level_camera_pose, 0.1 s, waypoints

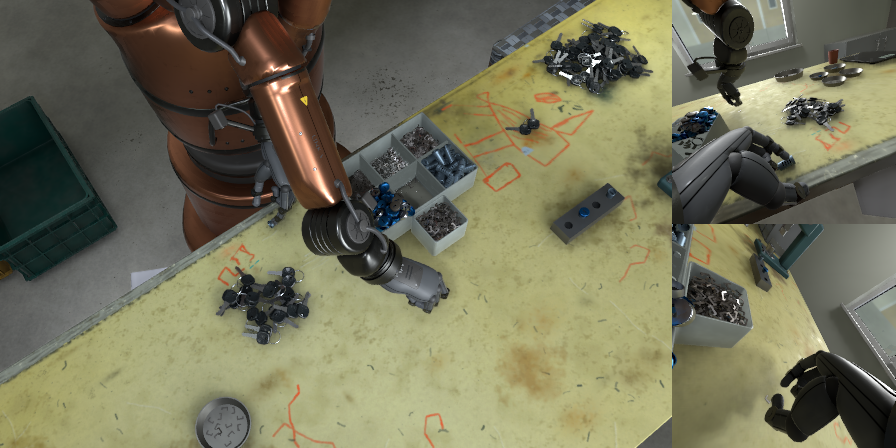R 71 891 354, 2 100 0, 96 -2 -29, 5, tips 14 27 91, 15 52 92, 5 37 62, -9 34 56. L -164 893 510, -41 82 -39, -69 0 73, 22, tips 13 -16 105, 13 -63 105, 5 -36 63, -9 -34 55. Camera 913, -5 88 47, 100 6 0
R518723338502600500596498471005t500500500i500500500m500500500r500500500 L459723378459582461431500573022t500500500i500500500m500500500r500500500

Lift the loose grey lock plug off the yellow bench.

L459724378459582461432500573021m500499500
